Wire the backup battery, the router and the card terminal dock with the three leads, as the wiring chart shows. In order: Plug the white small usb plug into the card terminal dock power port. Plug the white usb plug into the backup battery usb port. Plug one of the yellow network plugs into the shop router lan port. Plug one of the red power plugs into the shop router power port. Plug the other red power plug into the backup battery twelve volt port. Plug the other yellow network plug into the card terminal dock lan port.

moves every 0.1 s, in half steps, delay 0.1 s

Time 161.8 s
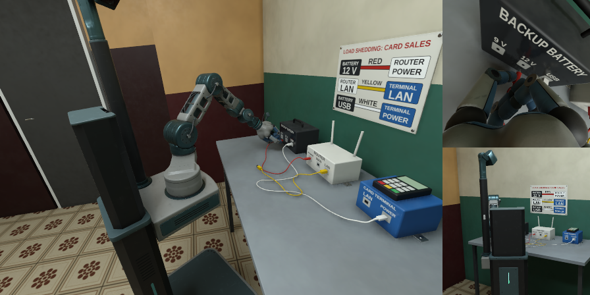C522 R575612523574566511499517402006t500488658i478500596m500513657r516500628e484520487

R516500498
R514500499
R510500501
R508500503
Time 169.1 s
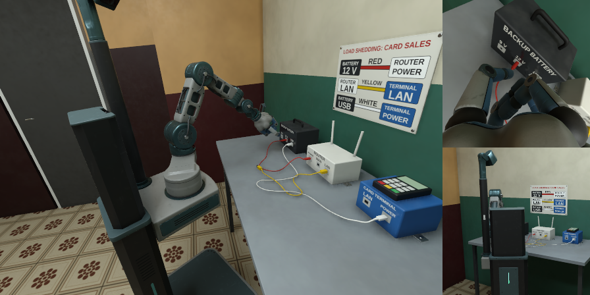C522 R568597516566569529523517404027t500480657i478500596m500526657r516500628e476507470

R474512442503436508500
R474512444503434510500
R474512444503432510500
R476512442503434508500
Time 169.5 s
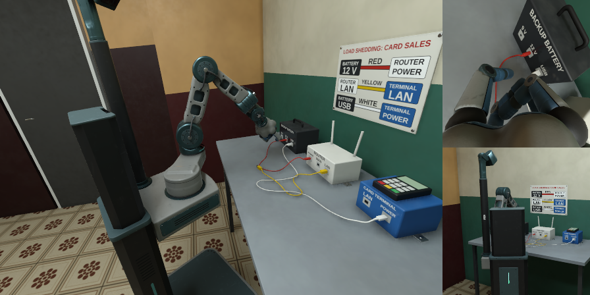C522 R561600505543572554562520424027t500480657i478500596m500526657r516500628e485504456

R476512442503434508500
R476512442503434510500
R476514442503434510500e585534449
R474514442503434510500
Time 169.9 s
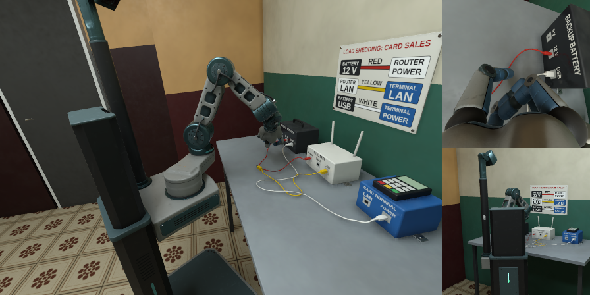C522 R555602494510573568589524460027t500480657i478500596m500526657r516500628e502507444

R472516445501434508500
R476516444501434508500
R476514446501434510500
R474514446501434510500
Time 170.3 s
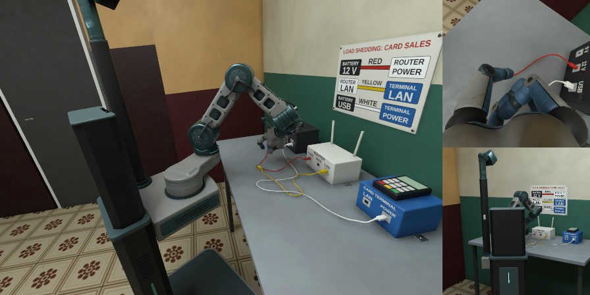C522 R548605482475572565596529504027t500480657i478500596m500526657r516500628e517514436

R472516447501434508500
R472516449501436508500
R477514456501446506500
R484510467501458506500
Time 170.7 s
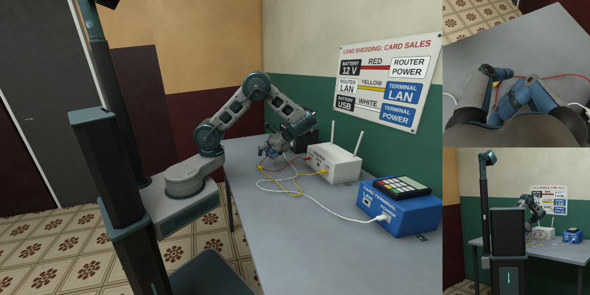C522 R542607471445569546582534547027t500480657i478500596m500526657r516500628e531522433

R490506481500476504500
hold
hold
hold
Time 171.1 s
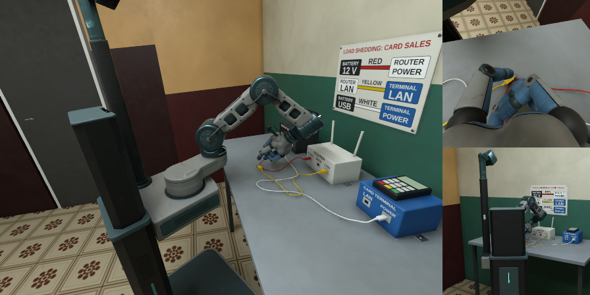C522 R540609466435568535570536561027t500480657i478500596m500526657r516500628e535525433

hold
Rt500483500m500492500
Rm500487497
Rt500484500m500487496
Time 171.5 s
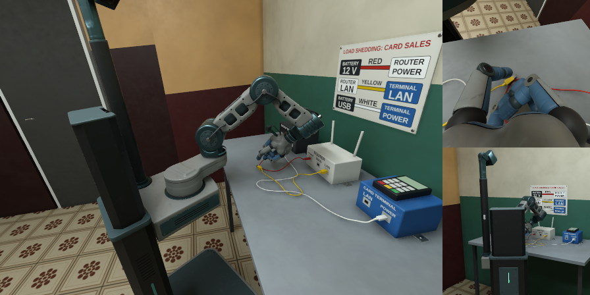C522 R539609466435568535570536561032t500472658i478500596m500523657r516500628e535525433

Rm500486495
Rm500487495
Rm500487495
Rm500488494
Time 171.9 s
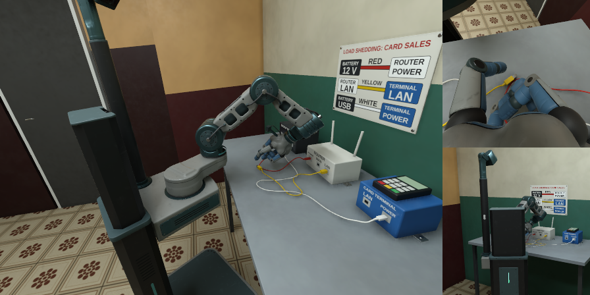C522 R539609466435568535570536561026t500461657i478500596m500507652r516500628e535525433

hold
hold
R500514502
R500528502
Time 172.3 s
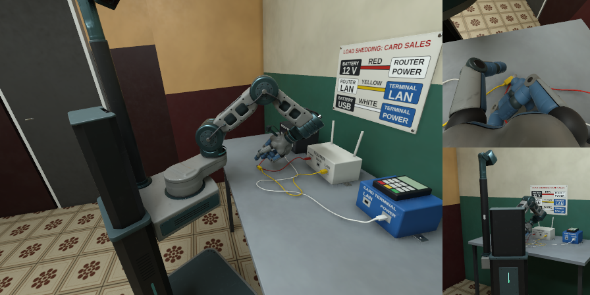C522 R539609466435568535570536561018t500461657i478500596m500498648r516500628e535525433

R500544502m500498499
R500552500
R500546500
R500532500
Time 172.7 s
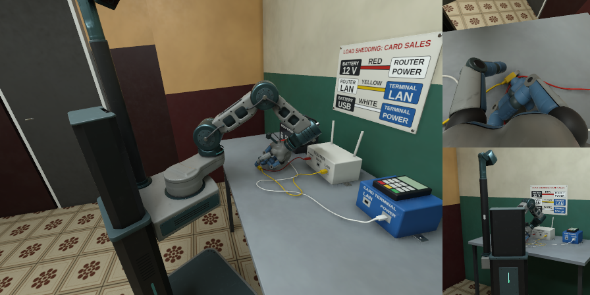C522 R539619466435567535570536562018t500461657i478500596m500498648r516500628e536530434

R502520500
R502512502
hold
hold
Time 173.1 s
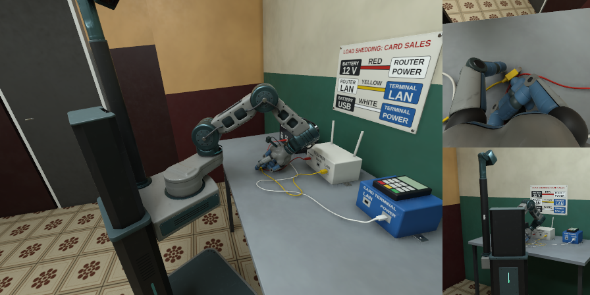C522 R539622466435568535570536561018t500461657i478500596m500498648r517500627e536532435

Rt500511500
Rt500517500
hold
Rt500511500
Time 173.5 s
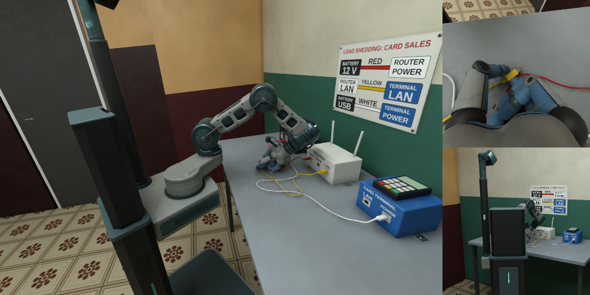C522 R539622466436568535571536561007t500471658i478500596m500498648r517500627e535532436

Rt500515497m500497498
Rt500519495m500495497
Rt500522492m500493496
Rt500523488m500491494
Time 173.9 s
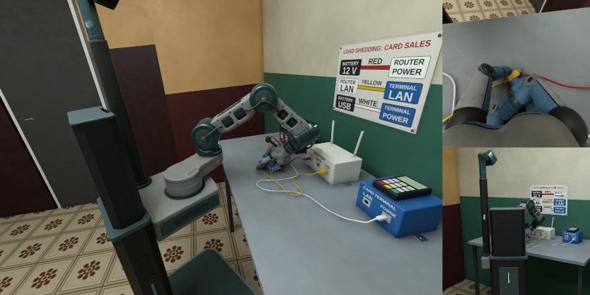C522 R539622466435568534570536561004t500475660i478500596m500499648r516500627e536532435

Rt500523487m500489493
Rt500520488m500487491
hold
hold
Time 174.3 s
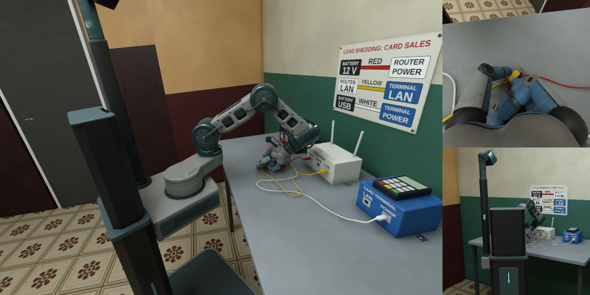C522 R539622466435568534570536561004t500475659i478500596m500499648r516500627e536532435

hold
R500502502
R500496502
R500486502
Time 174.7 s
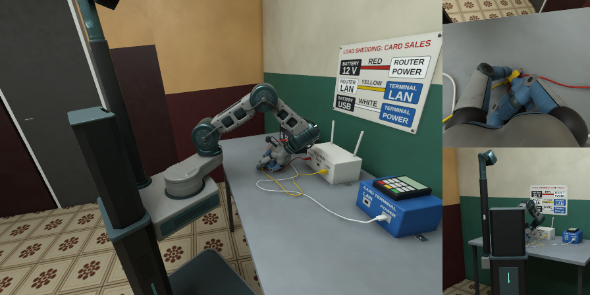C522 R539622466435568535570536561004t500475659i478500596m500499648r516500627e536532435

R500476500
R500470498
R500470500
R500480500
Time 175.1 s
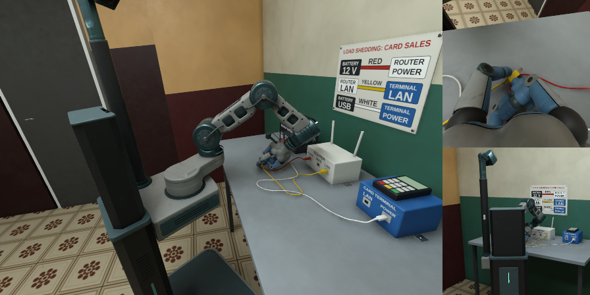C522 R540617466435568535571536561004t500476658i478500596m500499649r516500628e535529435

hold
hold
hold
R502484498500500498500
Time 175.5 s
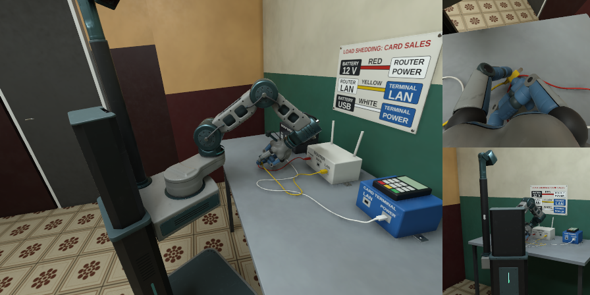C522 R539615466435568535570536561004t500476658i478500596m500499649r516500628e535528434

R503470494498502496500
R510468479493508491500
R516472466490516483500
R520480458488520477500
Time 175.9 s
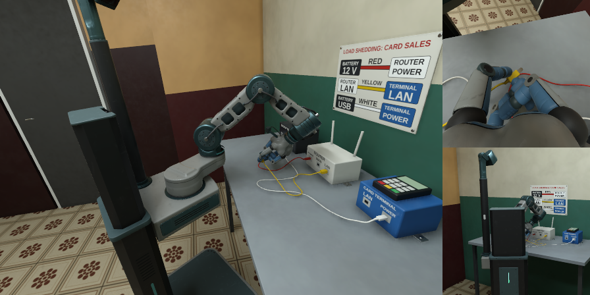C522 R541610463440572535575534557004t500476658i478500596m500499649r516500628e532524434

R521490451487522475500
R525494449485522475500
R525494449485522473500
R525494449483522472500e429480516
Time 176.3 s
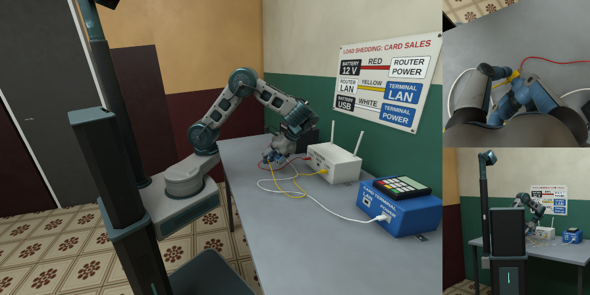C522 R547608453460584536588524541004t500476658i478500596m500499649r516500628e518516434

R525496449483524472500e433484515
R525494449483524474500e437482513
R525494449483522474500
R525496449483522472500
